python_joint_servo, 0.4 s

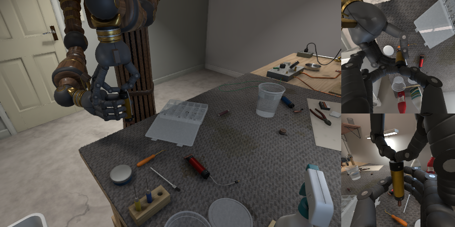R joints 36 -10 39 90 -60 -17, 715 88 249, 39 92 0, 92 -39 0, 22, tips 0 -21 144, 23 19 146, 0 19 146, -23 19 146. L joints 59 -14 45 -8 -105 -57, 715 85 297, 0 1 -100, -38 92 1, 2, tips 0 12 129, 23 -78 145, 0 -8 130, -23 -78 145. Torso joints 916. Camera 1251 217 543, -85 2 -53, 5 100 -4
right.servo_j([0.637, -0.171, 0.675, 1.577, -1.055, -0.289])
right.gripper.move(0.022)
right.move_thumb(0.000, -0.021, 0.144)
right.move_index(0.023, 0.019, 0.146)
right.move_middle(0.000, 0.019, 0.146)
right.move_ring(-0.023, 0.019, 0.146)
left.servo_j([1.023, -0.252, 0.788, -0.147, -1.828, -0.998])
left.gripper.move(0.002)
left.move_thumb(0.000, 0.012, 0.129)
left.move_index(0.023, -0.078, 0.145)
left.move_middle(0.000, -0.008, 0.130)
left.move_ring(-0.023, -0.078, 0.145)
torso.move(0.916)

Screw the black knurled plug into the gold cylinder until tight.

right.servo_j([0.636, -0.172, 0.678, 1.575, -1.055, -0.289])
right.gripper.move(0.007)
right.move_thumb(0.000, 0.011, 0.129)
right.move_index(0.023, 0.002, 0.139)
right.move_middle(0.000, 0.003, 0.140)
right.move_ring(-0.023, 0.002, 0.140)
left.gripper.move(0.013)
left.move_thumb(0.000, 0.016, 0.129)
left.move_index(0.023, -0.102, 0.130)
left.move_middle(0.000, -0.014, 0.130)
left.move_ring(-0.023, -0.101, 0.131)
